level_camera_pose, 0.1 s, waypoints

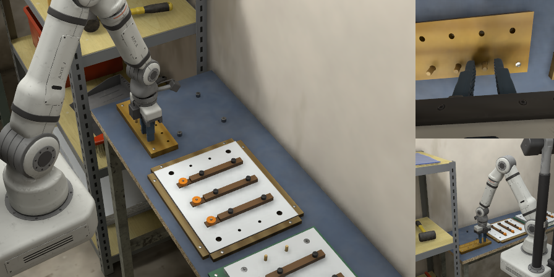R -168 1306 1461, 0 100 0, 48 0 -88, 26. Base. Camera 1344, 0 67 74, 100 0 0
R458827615500600500548500412026 B500500500

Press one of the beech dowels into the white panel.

R458827615499600500548500412026
